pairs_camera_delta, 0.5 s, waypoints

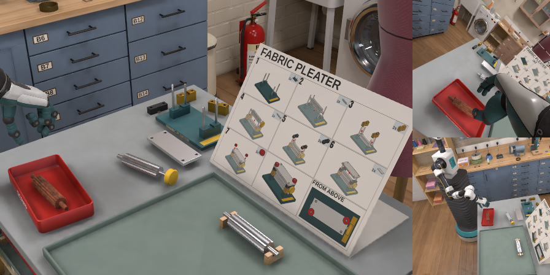R -358 -8 1212, 1 85 52, 71 -37 60, 38, tips 15 20 124, 24 73 125, 6 73 125, -10 40 66, -21 39 60. Base. Camera 786, 0 -85 -52

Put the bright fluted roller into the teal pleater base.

position x=+0 y=+0 z=+0 grip=+1 thumb thumb_x=+0 thumb_y=+0 thumb_z=+0 index index_x=+0 index_y=+0 index_z=+0 middle middle_x=+0 middle_y=+0 middle_z=+0 ring ring_x=+0 ring_y=+0 ring_z=+0 little little_x=+0 little_y=+0 little_z=+0 | base forward=-21 left=-67 turn_left=+6.7
